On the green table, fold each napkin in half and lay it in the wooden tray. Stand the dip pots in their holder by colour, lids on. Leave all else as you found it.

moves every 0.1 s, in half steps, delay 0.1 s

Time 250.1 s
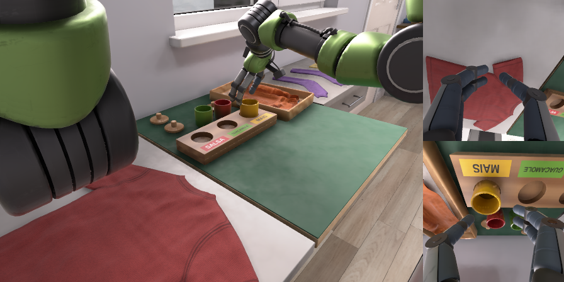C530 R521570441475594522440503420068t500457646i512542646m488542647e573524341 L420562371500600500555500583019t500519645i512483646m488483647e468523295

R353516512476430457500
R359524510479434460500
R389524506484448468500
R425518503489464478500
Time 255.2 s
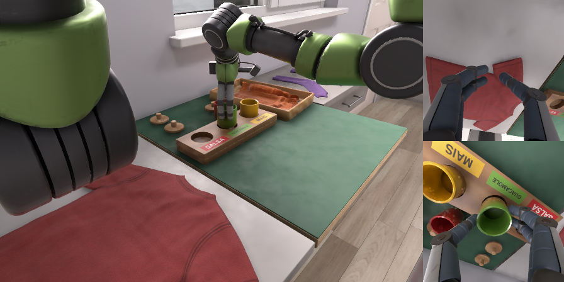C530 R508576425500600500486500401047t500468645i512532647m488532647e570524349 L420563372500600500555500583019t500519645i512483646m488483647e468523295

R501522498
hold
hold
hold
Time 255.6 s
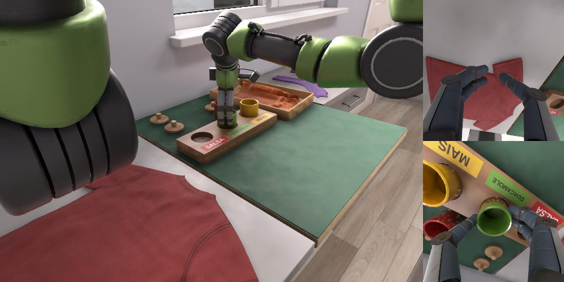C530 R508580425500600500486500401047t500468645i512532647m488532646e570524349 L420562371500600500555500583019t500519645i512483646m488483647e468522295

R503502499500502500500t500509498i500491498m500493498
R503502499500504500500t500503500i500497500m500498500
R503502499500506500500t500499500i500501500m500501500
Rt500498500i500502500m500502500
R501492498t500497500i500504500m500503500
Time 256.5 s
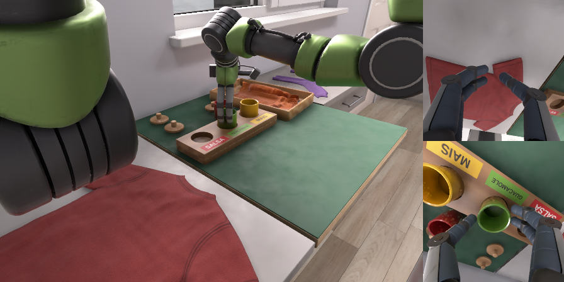C530 R508576425500600500483500401062t500460645i512539647m488539646e569524349 L420562372500600500555500583019t500519645i512483646m488483647e468523295

R496442560500510500500
R495470591500514500500
R495496614500516500500
R494520621500516500500
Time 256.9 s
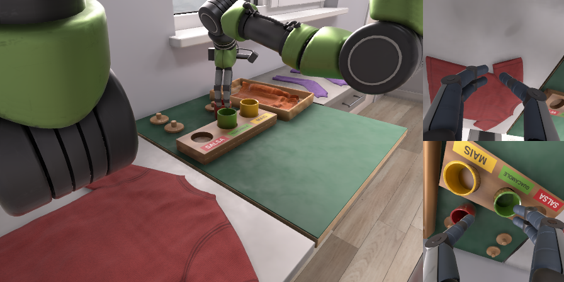C530 R508569434500600500478500403068t500457645i512542646m488542646e564524354 L420562371500600500555500583019t500519645i512483646m488483647e468523295

R495532614500514500500
R497532588500512500500
R497524558
R499514530
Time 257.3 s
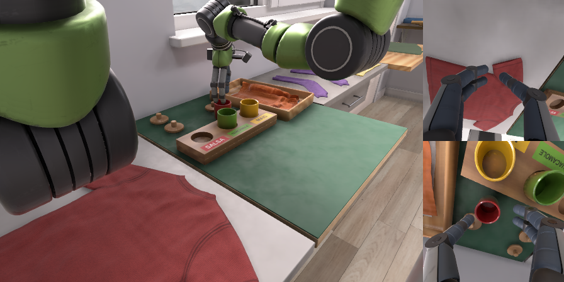C530 R507573452500600499470499405068t500457645i512542646m488542646e555523366 L419563372500600500555500583019t500519645i512483646m488483647e468523295

R500506512
hold
hold
hold
R501508498
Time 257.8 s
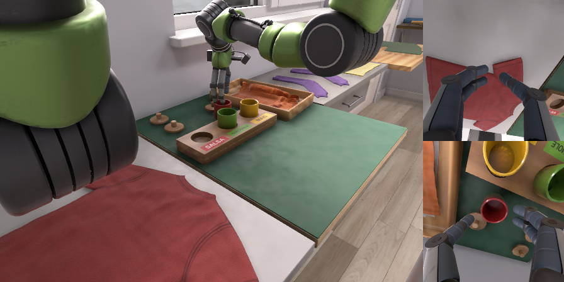C530 R507575454500600500469500405068t500457645i512542646m488542646e553522369 L420562371500600500555500583019t500519645i512483646m488483647e468523295

R501520498502502501500
R501534498
R501544498
R501542498
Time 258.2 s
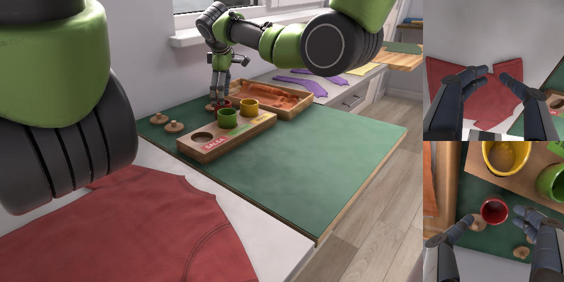C530 R506577454500600500469500405068t500457645i512542646m488542646e554522369 L420563372500600500555500583019t500519645i512483646m488483647e468523295

R501536498
R501522498
hold
hold
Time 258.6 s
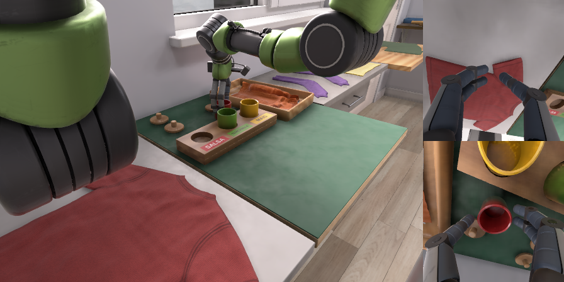C530 R506583454500600500469500405068t500457645i512542646m488542646e554522369 L420562372500600500555500583019t500519645i512483646m488483647e468523295

hold
hold
Rt500509500i500492500m500492500
Rt500512500i500488500m500488500
Rt500512500i500488500m500488500
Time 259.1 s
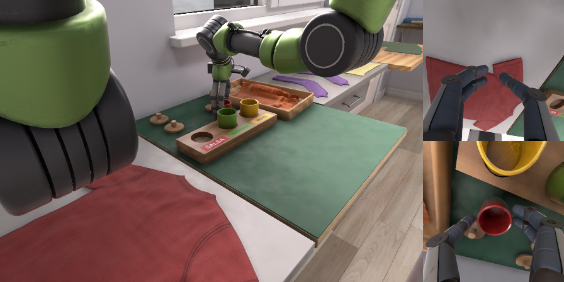C530 R506584454500600500469500405060t500461645i512539646m488538646e554522369 L420562372500600500555500583019t500519645i512483646m488483647e468523295

Rt500502500i500499500m500499500
Rt500504499i500498500m500498500
Rt500510498i500494499m500494499
Rt500512497i500491498m500490498
hold
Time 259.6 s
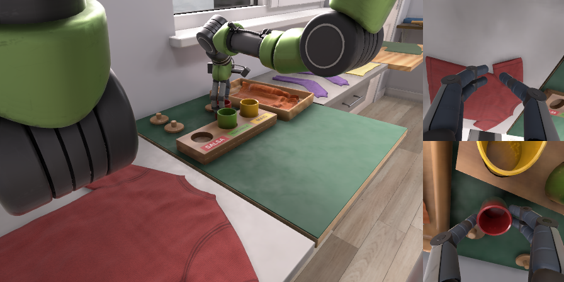C530 R506584454500600500469500405049t500467645i512534647m488534647e554522369 L420562372500600500555500583019t500519645i512483646m488483647e468523295

R501492498t500513497i500489498m500488498
R501480498
R499458497
R498432495501498498500
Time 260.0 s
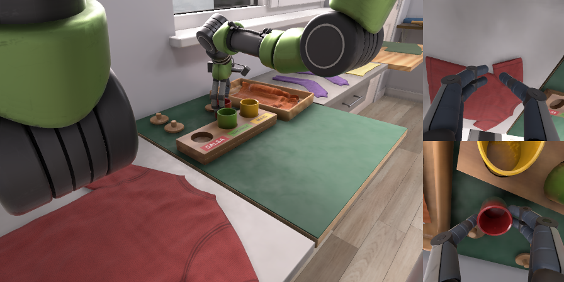C530 R506583454500600500469500405048t500468645i512533646m488533646e554522368 L420563372500600500555500583019t500519645i512483646m488483647e468523295

R494412483501496498500
R488402461501490498500
R479408431500486500500
R468422402498482499500
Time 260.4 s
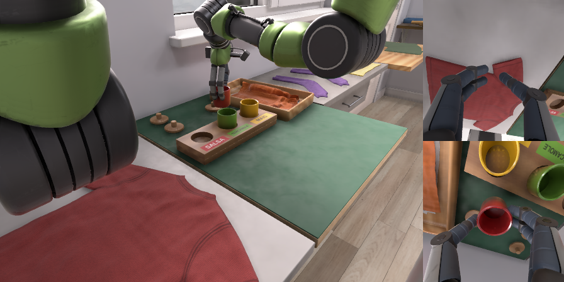C530 R505570451500600501471501404048t500468645i512533646m488533646e554522367 L420563372500600500555500583019t500519645i512483646m488483647e468523295

R462442380498480499500
R457460365498478499500
R457484361498480499500
R457506361498480499500
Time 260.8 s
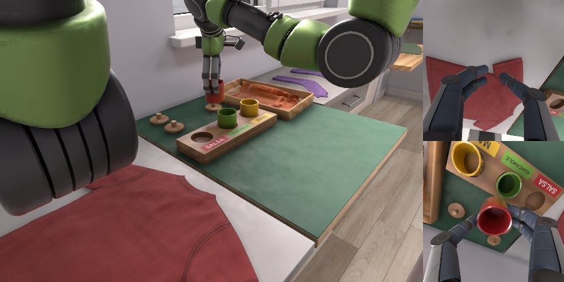C530 R499561433501600501482501402048t500468645i512533646m488533646e558524360 L420562371500600500555500583019t500519645i512483646m488483647e468523295

R458528371497482501500
R465546386499484502500
R472550411499488502500
R483546437499490502500
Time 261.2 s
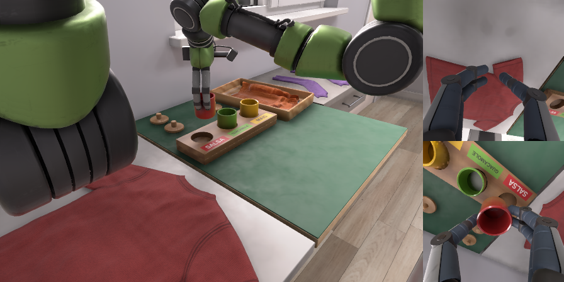C530 R493565414501600501491501400048t500468645i512533646m488533646e564524353 L420562371500600500555500583019t500519645i512483646m488483647e468523295

R490532465
R496518482
hold
hold
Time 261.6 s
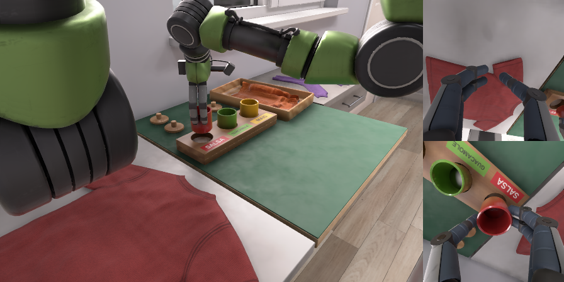C530 R491570407500600500495500400048t500468645i512533646m488533646e567525352 L420563372500600500555500583019t500519645i512483646m488483647e468523295

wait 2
R503506499
R503514499497500501500
R503526499
R503534499
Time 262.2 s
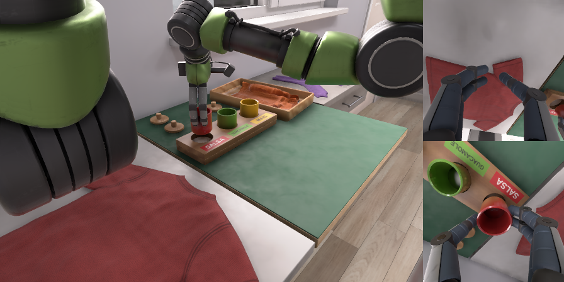C530 R491571407500600500495500400048t500468645i512533646m488533646e567525351 L420562371500600500555500583019t500519645i512483646m488483647e468523295

R501538498
R501538498
R501528498
R501520498
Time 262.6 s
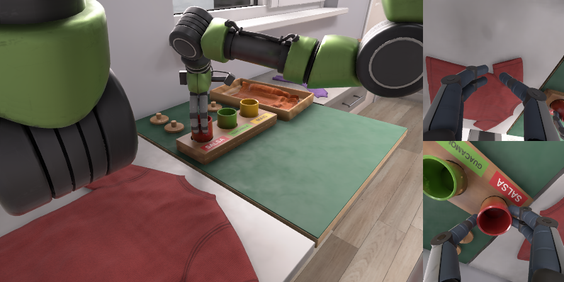C530 R491577407500600499495499400048t500468645i512533646m488533646e567525351 L420563371500600500555500583019t500519645i512483646m488483647e468523295

hold
hold
hold
hold
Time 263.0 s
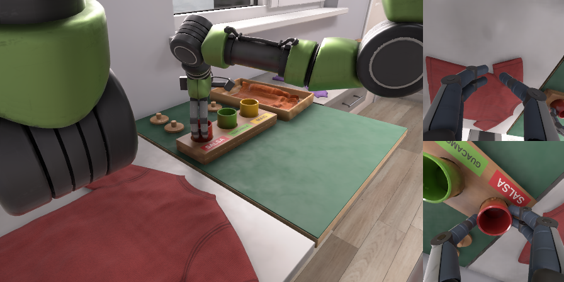C530 R491579407500600499495499400048t500468645i512533646m488533646e567525351 L420563371500600500555500583019t500519645i512483646m488483647e468523295

R503500499500504500500t500506499i500494499m500494499
R503500499500506500500t500501500i500499500m500499500
Rt500498500i500502500m500502500
R500498500t500498500i500503500m500503500
R500488500t500497500i500504500m500504500
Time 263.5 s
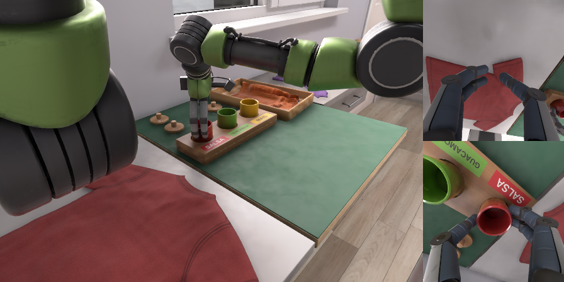C530 R491580407500600499493499400050t500466645i512534647m488534646e567525351 L420562371500600500555500583019t500519645i512483646m488483647e468523295

R500474500t500491500i500508500m500508500
R497450505m500506500
R490432513
R470434536i500502500
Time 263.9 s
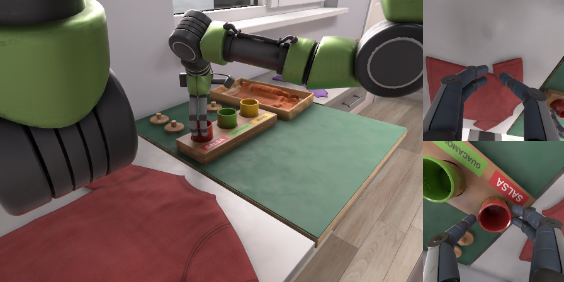C530 R491577408500600499492499400064t500459645i512540647m488541647e567525352 L420563372500600500555500583019t500519645i512483646m488483647e468523295

R449454561500498500500
R429494586
R417528602501496498500
R416552604
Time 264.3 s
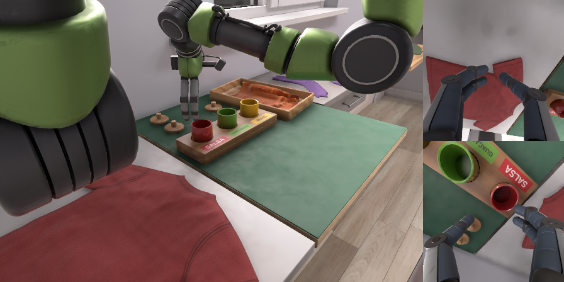C530 R484569415500600499493499400068t500457645i512542647m488542646e558524357 L420562371500600500555500583019t500519645i512483646m488483647e468523295

R423562596
R442554575
R460538551
R480522528
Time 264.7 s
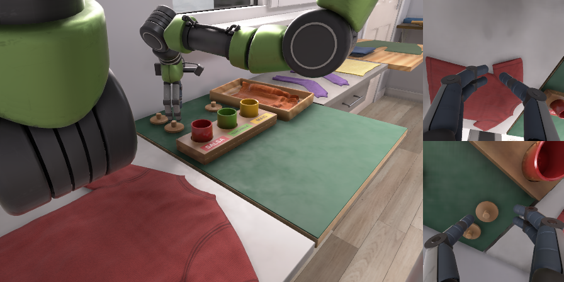C530 R473576429501600499494499400068t500457645i512542647m488542646e543520367 L419563372500600500555500583019t500519645i512483646m488483647e468523295

hold
hold
hold
hold
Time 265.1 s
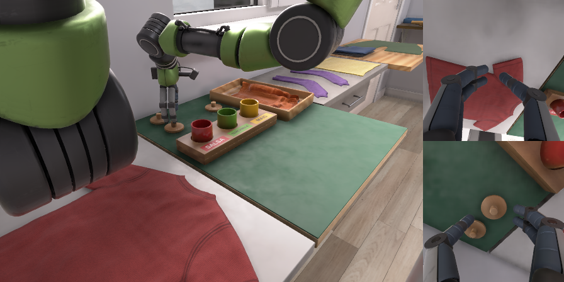C530 R469580434501600499494499400068t500457645i512542647m488542646e540519369 L420562371500600500555500583019t500519645i512483646m488483647e468523295

R501500498t500505500i500496500m500496500
R501502498502500501500t500512500i500488500m500488500
R502506497t500512500i500488500m500488500
R502508497502498501500t500512500i500488500m500488500
R502510497t500501500i500499500m500499500
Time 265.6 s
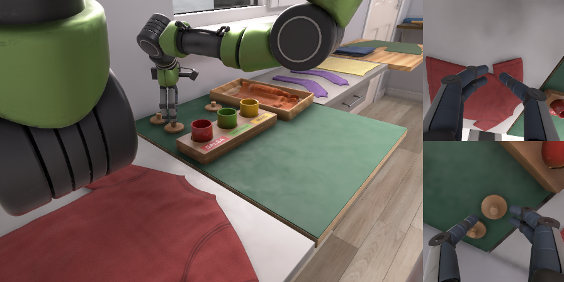C530 R469581434500600500494500400050t500466645i512534647m488533647e540519369 L419563371500600500555500583019t500519645i512483646m488483647e468523295

R501512498t500505499i500496499m500496499
R501520498t500504500i500495500m500495500
R500528500i500496499m500496499
R501532498t500501501i500498501m500498501
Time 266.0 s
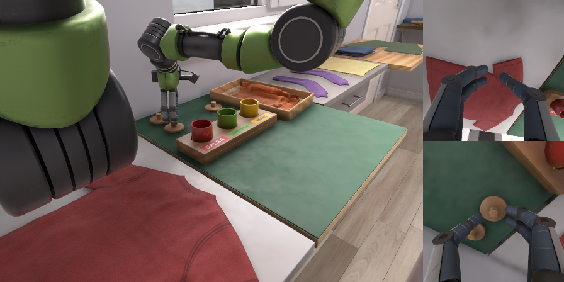C530 R469583434500600500495500400038t500472645i512528646m488527646e540519369 L420562371500600500555500583019t500519645i512483646m488483647e468523295

R503530499t500502500i500498500m500499500
R503520499t500507498i500494499m500495499
R503510499502500501500t500502500i500498500m500498500
Rt500506499i500495499m500495499
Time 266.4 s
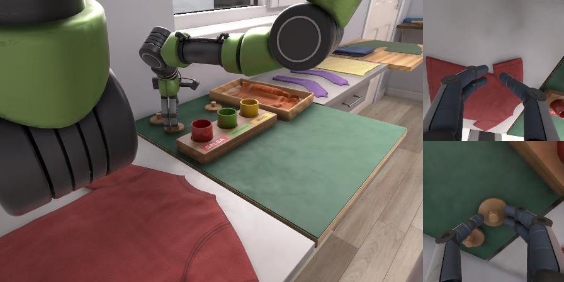C530 R469588434500600500495500400031t500476645i512524646m488524646e539519369 L419563371500600500555500583019t500519645i512483646m488483647e468523295

Rt500497501i500502501m500501501
Rm500502501
hold
Rt500503501i500498501m500497501
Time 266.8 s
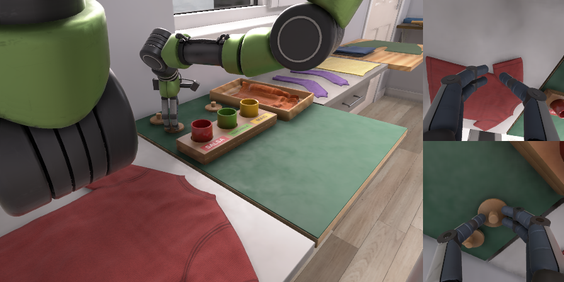C530 R469588434500600501495501400028t500477645i512522646m488522646e540519369 L420562371500600500555500583019t500519645i512483646m488483647e468523295

Ri500496500m500496500
Rt500505500m500495500
Rt500505500i500495500m500495500
Rt500506500i500495500m500495500
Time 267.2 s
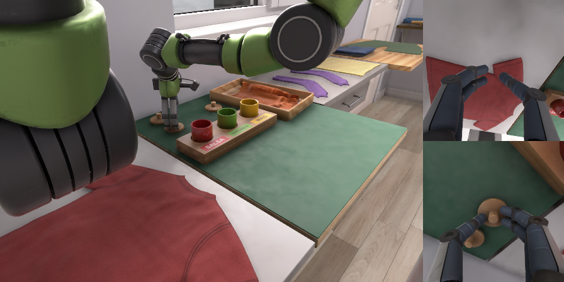C530 R469588434500600501495501400022t500480646i512519646m488519646e540519369 L420563371500600500555500583019t500519645i512483646m488483647e468523295

Rm500495500
Rt500505500i500495500m500495500
Rt500501500i500495500m500495500
Ri500495500m500496500
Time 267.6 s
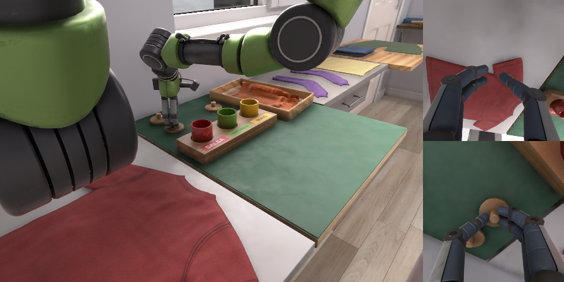C530 R469588434500600501495501400011t500485646i512514647m488513647e540519369 L420563371500600500555500583019t500519645i512483646m488483647e468523295

Rt500503499i500499499m500499499
Rt500508497i500498498m500497498
Rt500512495i500495497m500494497
R503498499i500493497m500493497
R504490497
R507476492m500493498
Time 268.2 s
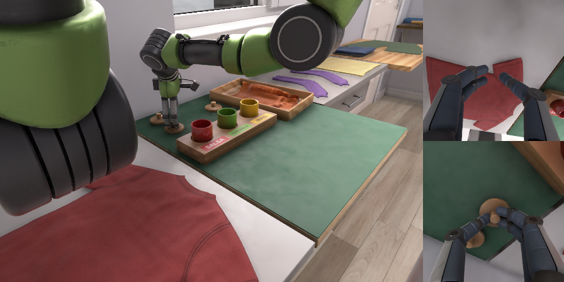C530 R469588434500600501495501400007t500488644i512512646m488512646e540519369 L419563372500600500555500583019t500519645i512483646m488483647e468523295

R516448479500498500500t500508497
R529424466500496500500
R544408447500494500500
R558404429498492499500
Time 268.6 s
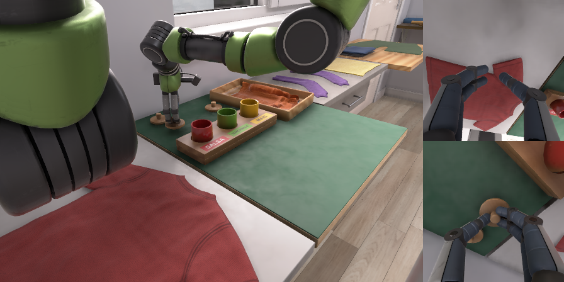C530 R471582432500600501496501400007t500488644i512512646m488512646e543520367 L419563372500600500555500583019t500519645i512483646m488483647e468523295

R570412416498492499500
R578424411498492499500
R579448409498492499500
R574472413498492499500
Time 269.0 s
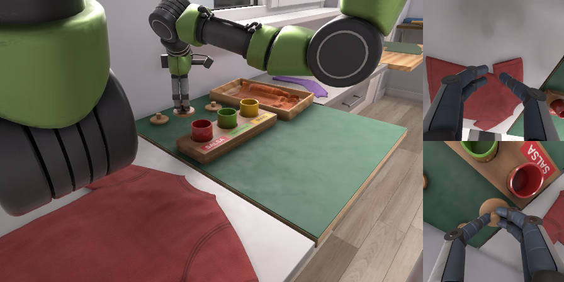C530 R480568421500600501500501400007t500488644i512512646m488512646e554524359 L420562371500600500555500583019t500519645i512483646m488483647e468523295

R558492429
R541504452
R522506473
R511506488
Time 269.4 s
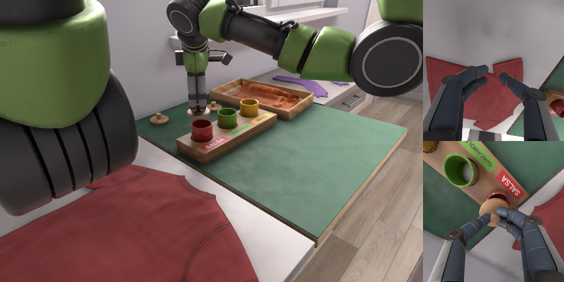C530 R490565409500600500503500400007t500488644i512512646m488512646e566525352 L420562371500600500555500583019t500519645i512483646m488483647e468523295

hold
hold
hold
hold
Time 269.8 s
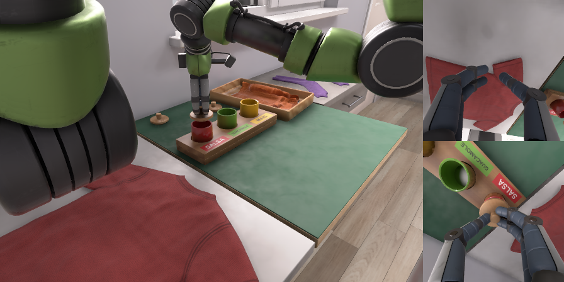C530 R491566407500600500503500400007t500488644i512512646m488512646e568525351 L419563372500600500555500583019t500519645i512483646m488483647e468523295

R502506501
R501514503
R501526503
R499532502
R500528500
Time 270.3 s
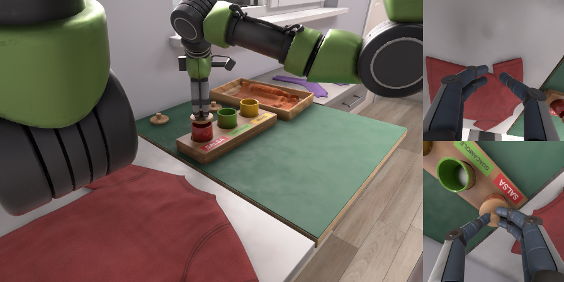C530 R491568408500600500503500400007t500488644i512512646m488512646e568525351 L420563371500600500555500583019t500519645i512483646m488483647e468523295

R501522498
hold
hold
R503502499
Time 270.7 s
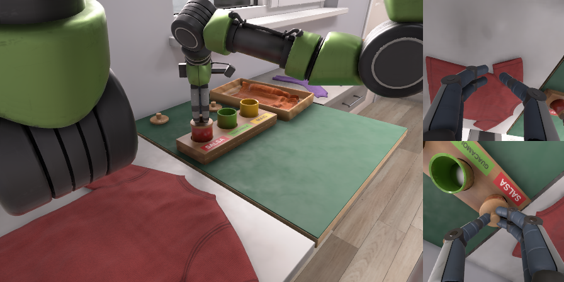C530 R491572408500600500503500400007t500488644i512512646m488512646e568525351 L420562371500600500555500583019t500519645i512483646m488483647e468523295

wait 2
R503502499500502500500t500504499i500497499m500496499
R503502499500504500500t500499500i500499500m500499500
Rt500498500i500502500m500502500
Rt500497500i500503500m500503500
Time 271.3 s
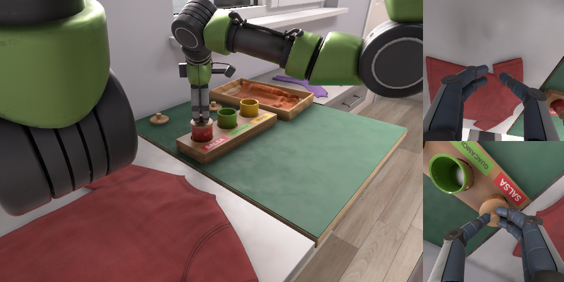C530 R491572408500600500502500400008t500487645i512513646m488512646e568524351 L420563371500600500555500583019t500519645i512483646m488483647e468522295

R501502498500502500500t500496500i500504500m500504500
Rt500491500i500509500m500510500
Rt500488501i500512501m500513501
R503500499t500487501i500513501m500513501
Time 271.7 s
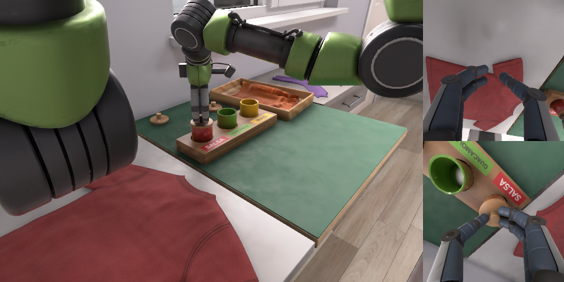C530 R491572408500600500501500400019t500482644i512518645m488517646e568525351 L420563371500600500555500583019t500519645i512483646m488483647e468523295

R503492499t500490501i500511501m500510501
R499480502m500507501
R486464517501506503500t500501501m500503501
R467454539502510505500t500504500i500497500m500497500
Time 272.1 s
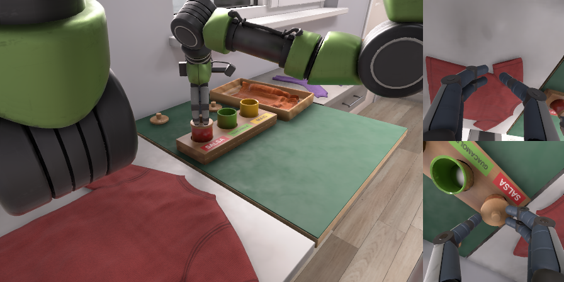C530 R491570408500600500501500400041t500471645i512530646m488529647e568525351 L420563372500600500555500583019t500519645i512483646m488483647e468523295

R444466567501514507500t500504500i500495500
R426488591500518509500i500495500m500496500
R410514607500518509500
R403532615501518510500i500498500
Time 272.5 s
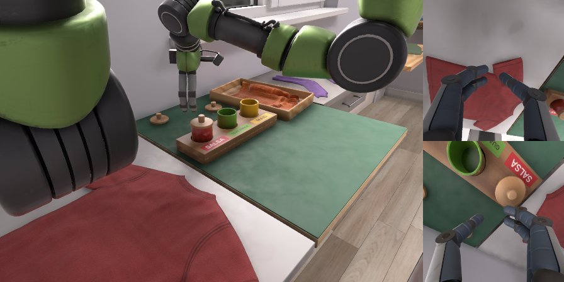C530 R482566419496600500493500400034t500474645i512525646m488525647e559524356 L420562371500600500555500583019t500519645i512483646m488483647e468523295

R403544615502518508500
R405552612502516508500
R412552604502516508500
R421550591502514508500
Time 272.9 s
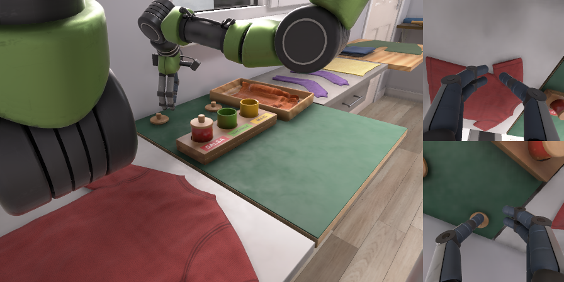C530 R468572435493600501485499401033t500475645i512524646m488524647e542520368 L419563372500600500555500583019t500519645i512483646m488483647e468523295

R440538570
R460526546502508505500
R479514525503504504500
hold
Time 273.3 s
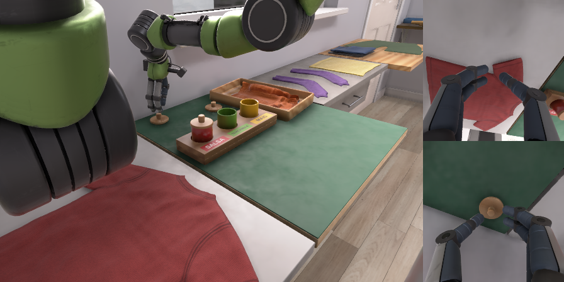C530 R457579448489599502478499402032t500475645i512524646m488524647e529513379 L419563372500600500555500583019t500519645i512483646m488483647e468523295

hold
hold
hold
hold
R500506500
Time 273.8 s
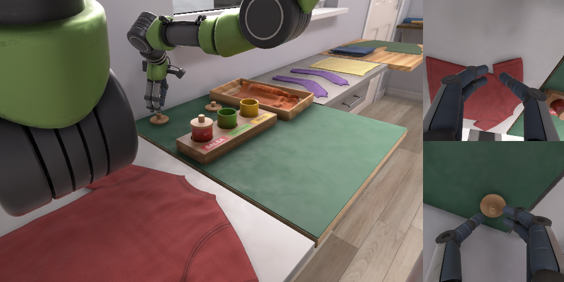C530 R456580449489599503478500403032t500475645i512524646m488524647e528512380 L420563371500600500555500583019t500519645i512483646m488483647e468523295

R499516502
R499530502
R497538501
R498538499
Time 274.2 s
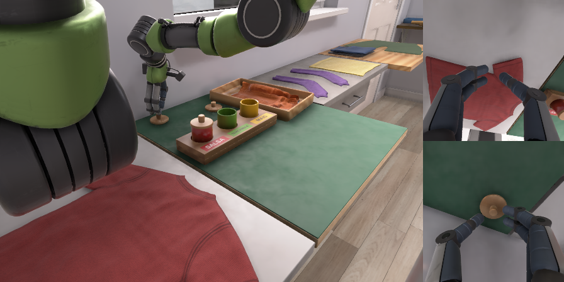C530 R456583449489599503478500403032t500475645i512524646m488524647e527511380 L420562371500600500555500583019t500519645i512483646m488483647e468523295

R498530499
R500518500
hold
hold
